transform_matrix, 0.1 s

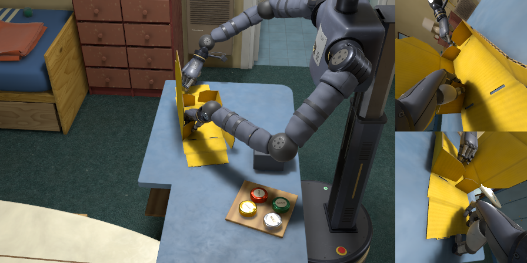R 605 -266 0, 27 2 -96, 37 92 12, 29, tips 16 17 107, 16 77 107, 6 44 74, -10 40 66, -22 39 59. L 581 64 22, 34 1 -94, -24 97 -8, 0, tips 19 -59 121, 19 -74 125, 3 -57 129, -11 -51 119, -22 -87 109. Base. Camera 505 1546 1236, 3 -77 -63, -100 -2 -2
right matrix: -0.890 0.365 0.274 0.605 0.385 0.923 0.019 -0.266 -0.246 0.122 -0.962 0.000; gripper: 0.029; thumb: 0.016 0.017 0.107; index: 0.016 0.077 0.107; middle: 0.006 0.044 0.074; ring: -0.010 0.040 0.066; little: -0.022 0.039 0.059
left matrix: -0.909 -0.237 0.342 0.581 -0.249 0.968 0.008 0.064 -0.333 -0.078 -0.940 0.022; gripper: 0.000; thumb: 0.019 -0.059 0.121; index: 0.019 -0.074 0.125; middle: 0.003 -0.057 0.129; ring: -0.011 -0.051 0.119; little: -0.022 -0.087 0.109
base: 0.000 0.000 0.000

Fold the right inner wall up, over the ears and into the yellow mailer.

right matrix: -0.891 0.367 0.269 0.605 0.386 0.922 0.021 -0.256 -0.240 0.123 -0.963 0.010; index: 0.016 0.078 0.107; middle: 0.007 0.044 0.074; little: -0.021 0.040 0.058
left matrix: -0.916 -0.247 0.317 0.580 -0.255 0.967 0.019 0.066 -0.311 -0.063 -0.948 0.010; thumb: 0.021 -0.090 0.098; index: 0.020 -0.061 0.122; middle: 0.005 -0.033 0.117; ring: -0.011 -0.050 0.119; little: -0.027 -0.084 0.110
base: 0.000 0.000 -0.001
